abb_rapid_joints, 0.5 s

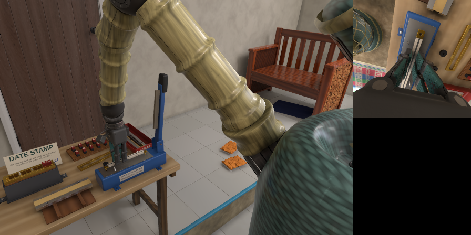R joints 143 4 -44 122 39 -35 79, 499 -565 100, -1 0 -100, 46 -89 0, 13. Torso joints 583. Base. Camera 415 259 695, -16 -87 -46, -98 18 0
MoveAbsJ [143.4,4.2,-43.8,121.8,39.3,-34.7,79.2], vmax, fine, tool0;
g_MoveTo 13.3;
Set_torso [583.3];
Set_base [0.0,0.0,0.0];

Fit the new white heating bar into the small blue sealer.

MoveAbsJ [143.2,4.3,-43.6,121.9,39.6,-34.3,79.2], vmax, fine, tool0;
g_MoveTo 7.6;
